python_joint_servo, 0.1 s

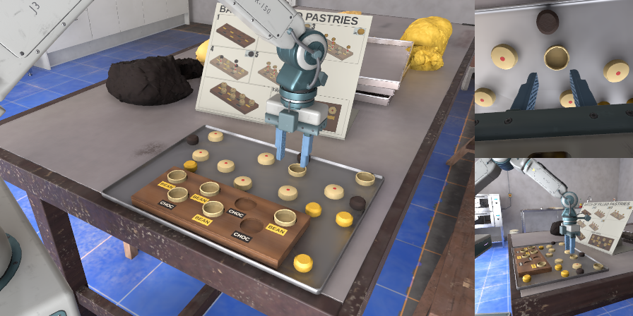R joints -4 48 -13 85 13 50 -31, 647 -46 51, -1 0 -100, 30 -95 0, 43. Torso joints 456. Base. Camera 107 -513 477, 55 65 -52, 76 -65 0
arm.servo_j([-0.071, 0.832, -0.230, 1.476, 0.220, 0.867, -0.539])
arm.gripper.move(0.043)
torso.move(0.456)
base.move(0.000, 0.000, 0.000)

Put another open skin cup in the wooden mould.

arm.servo_j([-0.066, 0.877, -0.228, 1.398, 0.223, 0.893, -0.530])
